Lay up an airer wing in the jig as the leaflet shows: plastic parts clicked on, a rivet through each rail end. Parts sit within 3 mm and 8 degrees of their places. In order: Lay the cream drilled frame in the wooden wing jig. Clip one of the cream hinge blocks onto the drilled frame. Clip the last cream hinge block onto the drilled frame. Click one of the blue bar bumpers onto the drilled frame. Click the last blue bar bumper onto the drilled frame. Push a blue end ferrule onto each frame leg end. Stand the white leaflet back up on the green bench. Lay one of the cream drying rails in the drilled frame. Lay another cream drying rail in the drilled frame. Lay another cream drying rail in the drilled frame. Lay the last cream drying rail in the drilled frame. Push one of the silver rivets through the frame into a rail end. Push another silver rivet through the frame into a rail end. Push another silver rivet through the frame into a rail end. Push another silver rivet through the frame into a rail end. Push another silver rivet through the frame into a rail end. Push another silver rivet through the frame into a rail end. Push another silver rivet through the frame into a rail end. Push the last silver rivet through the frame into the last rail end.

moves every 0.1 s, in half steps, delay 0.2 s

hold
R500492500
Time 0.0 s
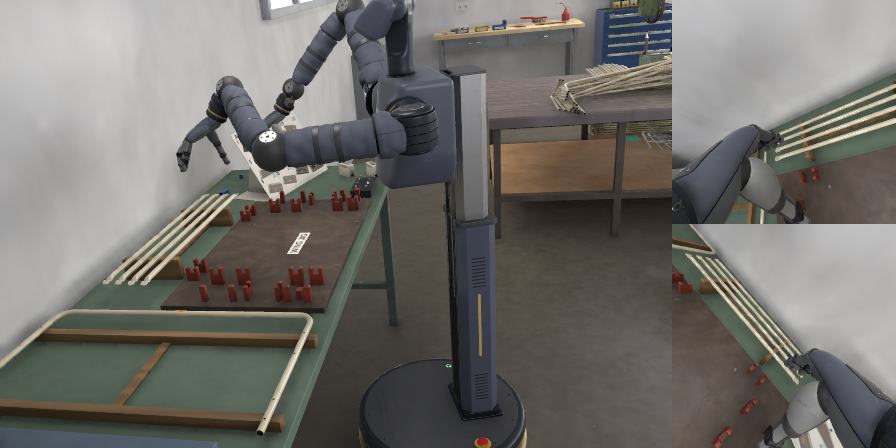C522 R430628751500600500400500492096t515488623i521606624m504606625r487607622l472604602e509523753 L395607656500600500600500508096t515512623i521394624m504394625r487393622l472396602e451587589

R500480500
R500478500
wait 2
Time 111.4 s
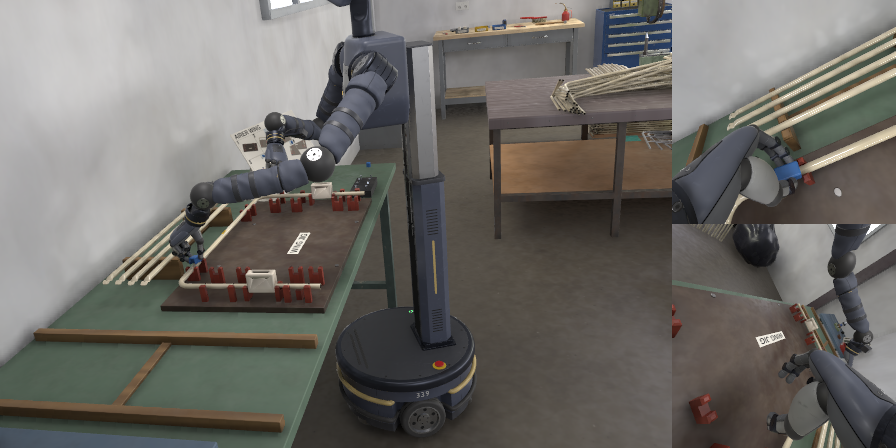C522 R434654736477596488526494404050t515514624i524579625m506579625r490540566l479539560e472632830 L378670640511597519599491487018t515471625i523440626m506438625r490457556l478458551e474610631

L498506496512500497500
L498508496
L501510497
L502510499
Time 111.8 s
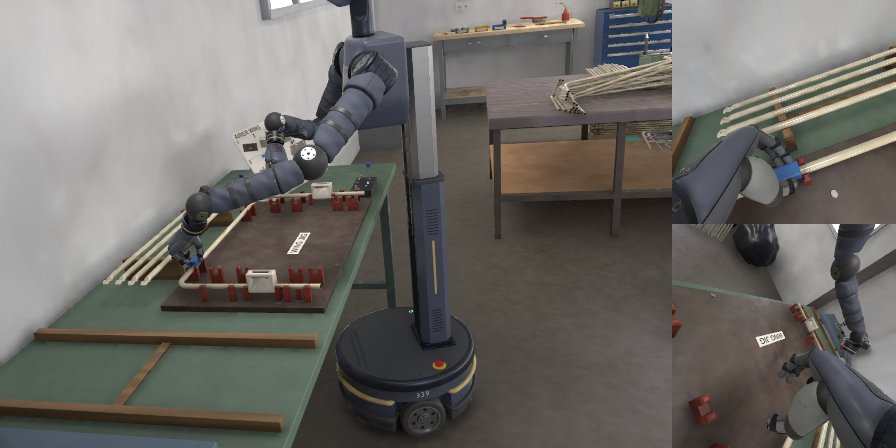C522 R434654736477597488526494404050t515514624i524579625m506579625r490540566l479539560e472632830 L377672639514593534598490485018t515471625i523440626m506438625r490457556l478458551e469609634

hold
L500504500
hold
L500500500
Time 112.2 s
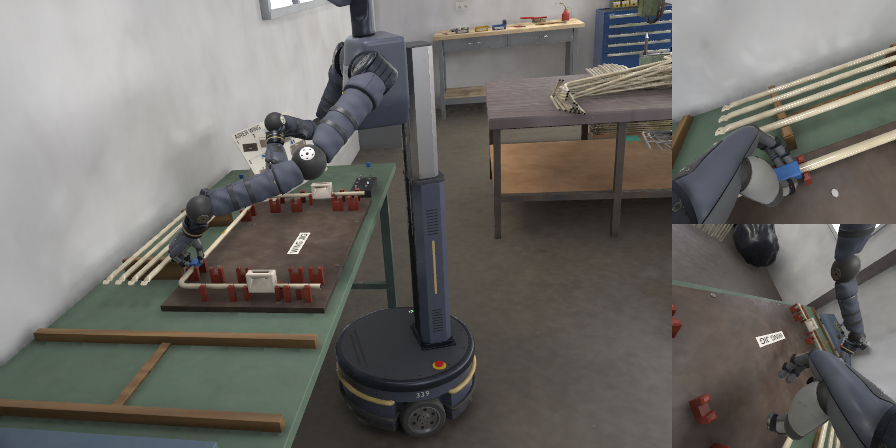C522 R434654736477596488526494404050t515514624i524579625m506579625r490540566l479539560e472632830 L377673639514593534598490485018t515471625i523440626m506438625r490457556l478458551e469609635

Lt502484495i499511496m500504499l500501501
L500502500t503471489i497517493m500510496r500500501
Lt506459480i496524489m499517492
L500506500t506459480
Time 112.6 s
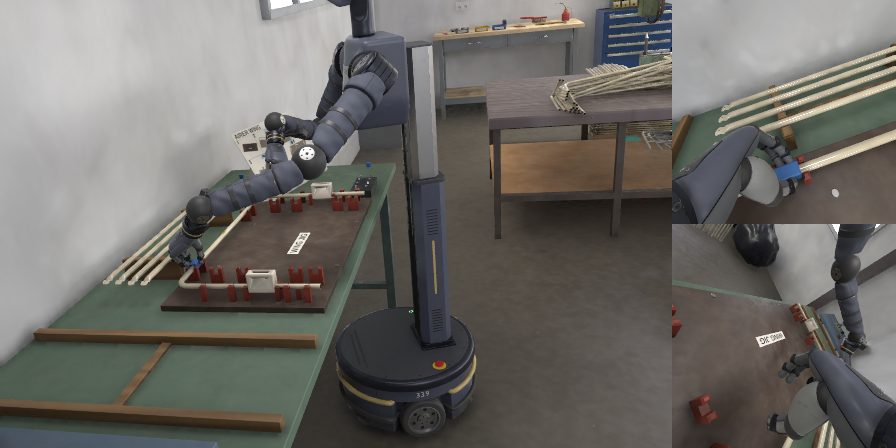C522 R434654736477596488526494404050t515514624i524579625m506579625r490540566l479539560e472632830 L377673639514593534598490485017t515471625i524440626m506438625r490457556l478458551e468609636

L500510500t506459480i497525488m499518492r500500499
L499512498l501499499
L499518498m501517492
L499522498
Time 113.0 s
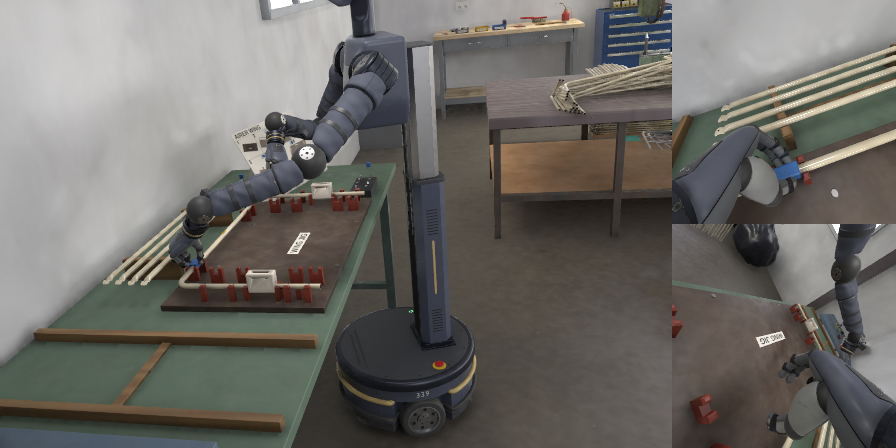C522 R434653736477596487526494404050t515514624i524579625m506579625r490540566l479539560e472632830 L377674639514593534598491485016t514470624i521440625m504439625r490457557l478459552e468609636

L502524499
L502526499
L502528499
L502530499t506457478i498522491m498518491
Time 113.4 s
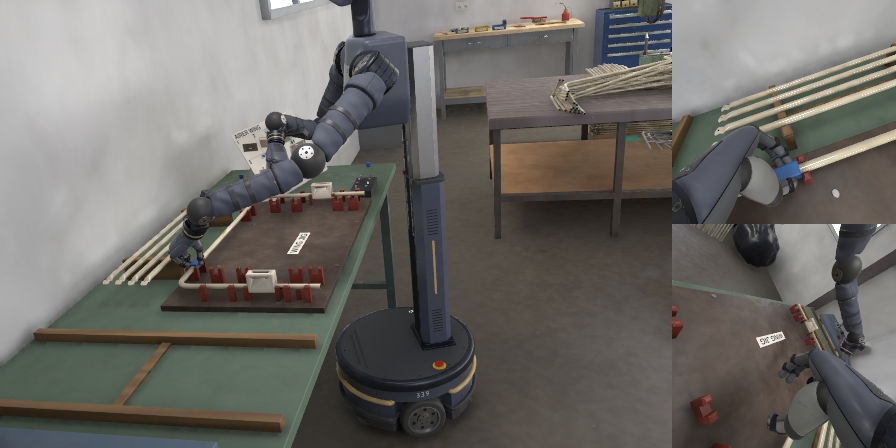C522 R434653736477596487526494404050t515514624i524579625m506579625r490540566l479539560e472632830 L377674639513593534599491485016t515471625i522441625m507440625r490457556l478458551e467609637

hold
hold
hold
L503524497t506459480i504520491m501515492
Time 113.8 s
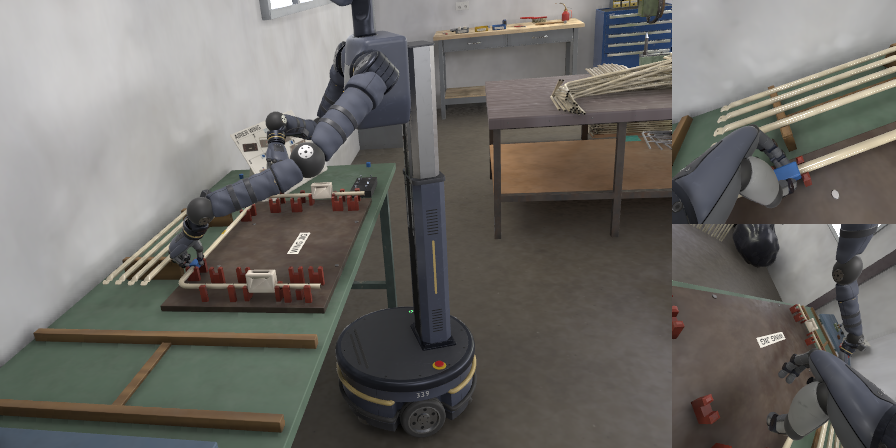C522 R435653736477596487526494404050t515514624i524579625m506579625r490540566l479539560e472632830 L377674640513593534599492485016t514472624i516442625m505441624r490457556l478458551e467609637

L503518497t505463485i504517493m501513494
L502506499t504467487i500516494m500511495
L503494503t501470489i494514495m498510496
L503488503t501472490i496514495m498510496
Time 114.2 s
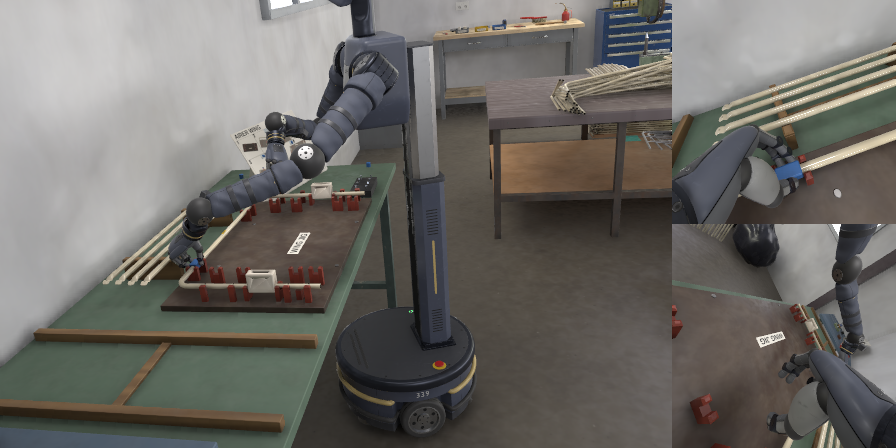C522 R434654736477596488526494404050t515514624i524579625m506579625r490540566l479539560e472632830 L377674639514593534599491486016t517472625i526442625m508440624r490457556l478458551e467609637

L501484502t502474491
Lt503475492i497514495m499510496
Lt503476492
Li498513495m500509496
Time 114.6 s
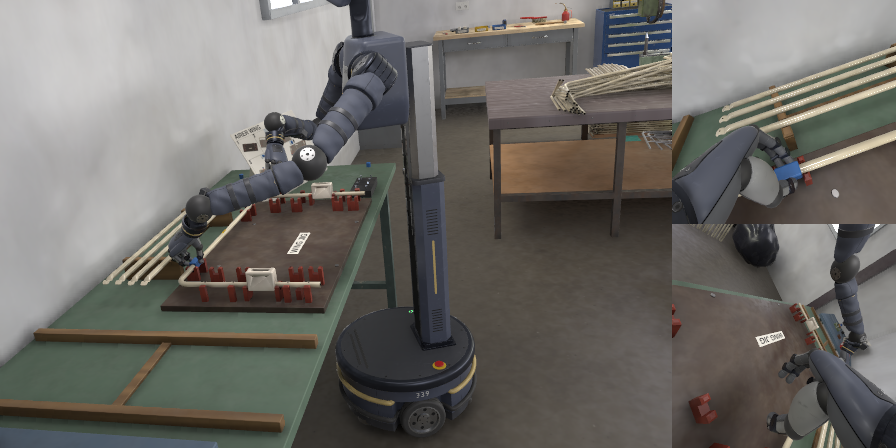C522 R434654736477597488526494404050t515514624i524579625m506579625r490540566l479539560e472632830 L377672639514593534598490485017t515472625i523441626m506439625r490457556l478458551e469609635

hold
hold
L500502500t503477493
L501508502
L501510502
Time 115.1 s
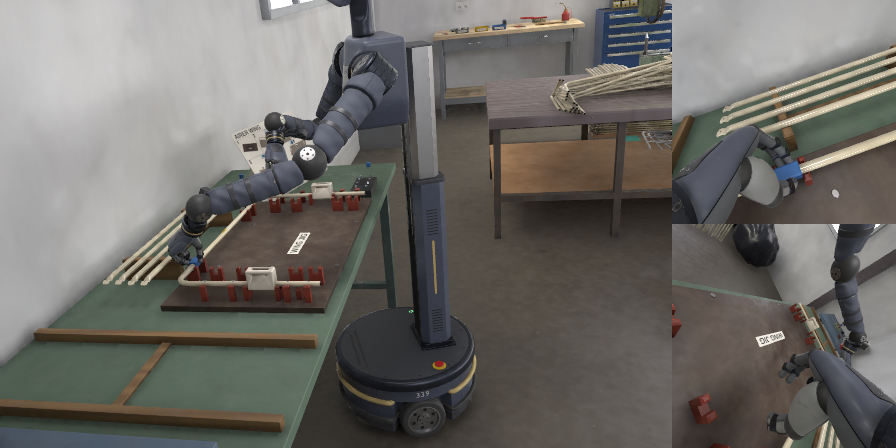C522 R434654736477597488526494404050t515514624i524579625m506579625r490540566l479539560e472632830 L377672639514593534598490486017t515472625i524441626m507439625r490457556l478458551e469609635

Lm499508496
hold
hold
R490500513499508498500t500505500i500495500m500495500 Lt502483496i498509497m499506498
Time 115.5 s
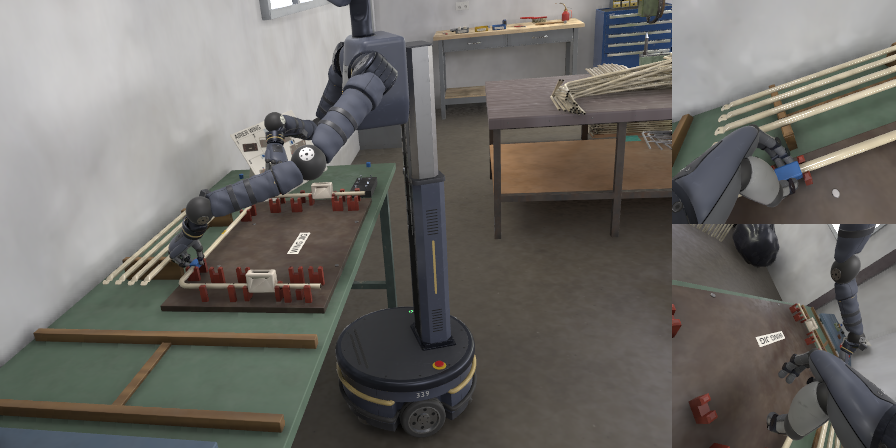C522 R434654736477597488526494404050t515514624i524579625m506579625r490540566l479539560e472632830 L377674639514593534598490486017t515472625i524441626m507439625r490457556l478458551e468609636

R475500528499518498500t500508500i500491500m500492500 Lt501495499i499503499m500502499
R455500551497534497500t501506500i500497500m500498500r500500499 Lt500501500i500499500m500499500
R437500571496548495500t500502500i500498500m500498500r501500500 L502498499t500502500i500498500m500498500
R427500582495556493500t500503500i500495500m500495500 L502486499t500503500i500497500m500497500
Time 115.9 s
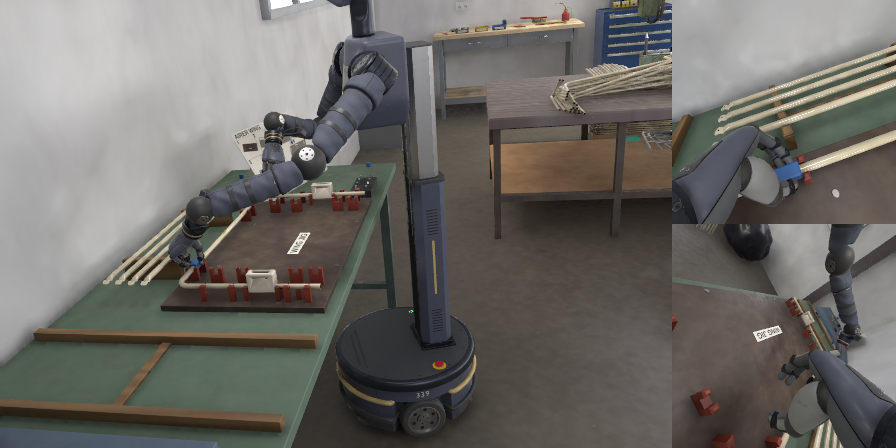C522 R428654741477597490513492401038t515520624i524573625m506573625r490540566l479539560e474631833 L377674639514593534598490485019t515473625i523440626m507438625r490457556l478458551e468609636

R422500585495558493500t500504500i500495500m500495500 L500468500t500504500i500495500m500496500r500500501
R423500582495558493500i500495500m500495500r499500500e525498517 L500450500t500510499i500485499m500488500r500502504l500501501e514486472
R423500578495558493500t500503499r499500500e519504505 L502438499t500507499i500487499r500501504l501502505
R425500568495560493500t501510498i499494499m500495499r500500498l500500498 L502444499i500492499r500502507l500502504
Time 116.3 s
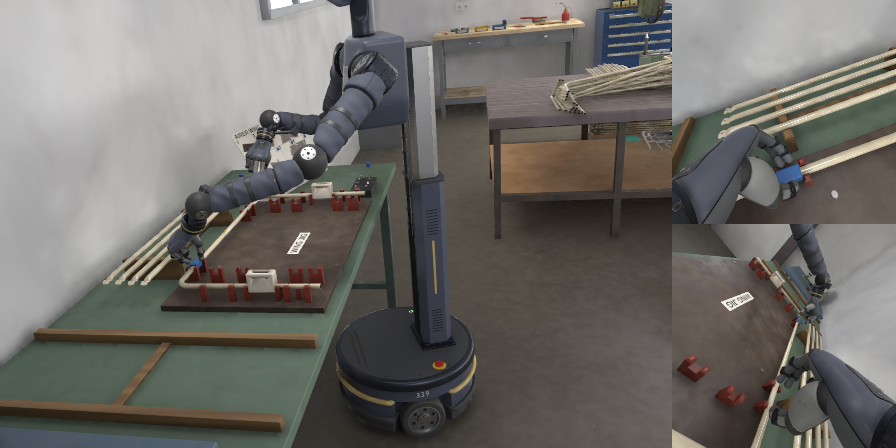C522 R414654757479598494476489404031t515523624i524569625m506570625r491540566l479539560e479629840 L377669639514593534598490486027t515477625i523435626m507434625r490457557l478458551e469609634

R426500561498560495500t500502500i500498500m500499500r501500500l500501500 L500460500l500502506
R427500552498560495500t500506499i500496499m500496499r500500499l500500499 L500480500t500499500r500501505l500501504
R426500546495560493500t499496501i501503500m500502500r500500501l500500501 L499492498l500501504
R429502542495558493500
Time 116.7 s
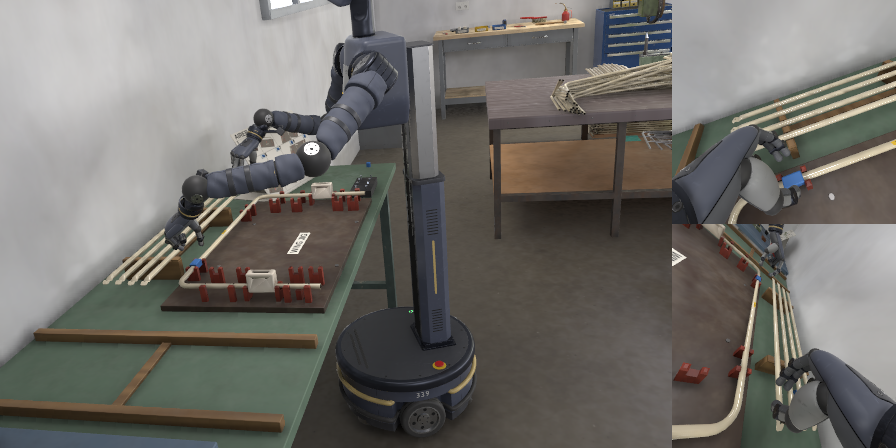C522 R399654772483598500437488423022t516529624i523565625m506566625r491540565l479539559e481631839 L377659639514593534598490486043t515483624i523425625m507425625r490460564l478461557e472605629

R430500540497558493500m500503501
R432500539497560493500
R429500538498560495500
R429502538498560495500
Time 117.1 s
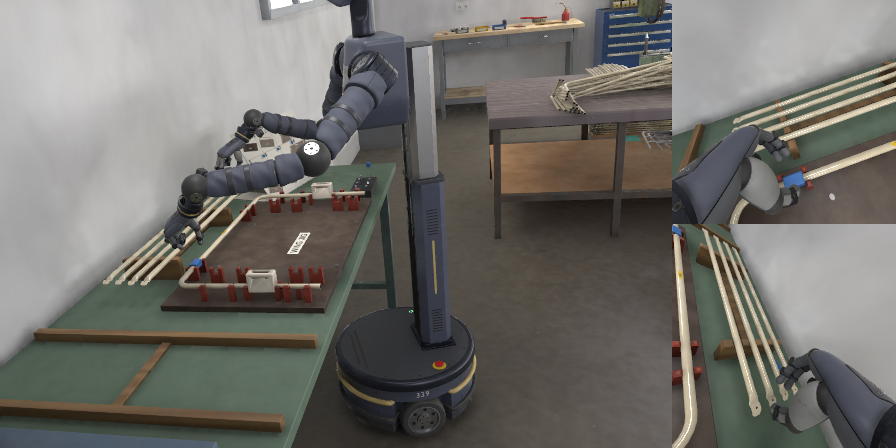C522 R384654781489599502410491458027t515526624i524568625m506568625r490540566l479539559e477634831 L377659639514593534598490485042t515482624i523425625m507425625r490460566l478461560e472605629

R432502539496560495500
R440506537495558493500
R450512535497558493500
R469530529498556495500
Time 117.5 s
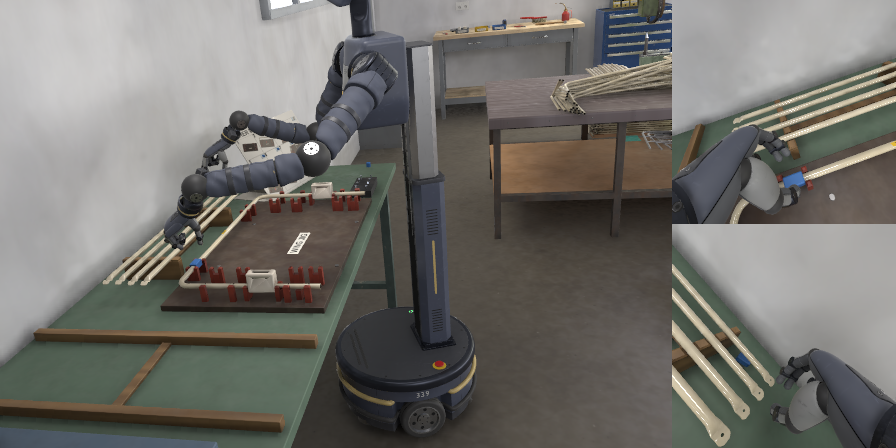C522 R368655791496600501400495506027t515526624i524568625m506568626r490540566l479539559e465634817 L377659639514593534598490485042t515482624i523425625m507425625r490460566l478461560e472605629

R488550523498550495500
R499564513498530496500
R502566504500512500500
R502558499
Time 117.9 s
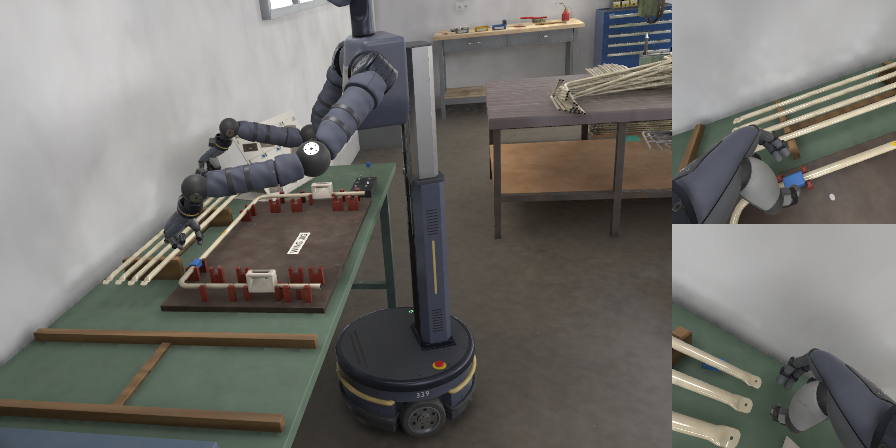C522 R364663796500600500407500538027t515526624i524568625m506568626r490540566l479539559e462634810 L377659639514593534598490485042t515482624i523425625m507425625r490460566l478461560e472605629

R500546496
R497526477
R492510458e485494485
R487500447e476486491 L500500500
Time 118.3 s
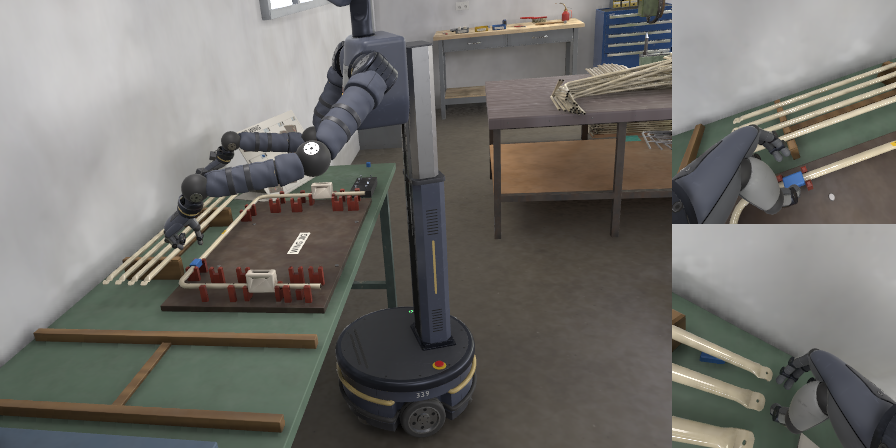C522 R364674796500600500408500540027t515526624i524568625m506568626r490540566l479539559e464636808 L377659639514593534598490485042t515482624i523425625m507425625r490460566l478461560e472605629

R487500445e473484492
R488500444t501500500e471484489
R488500444e470484487
R488500444e471482484
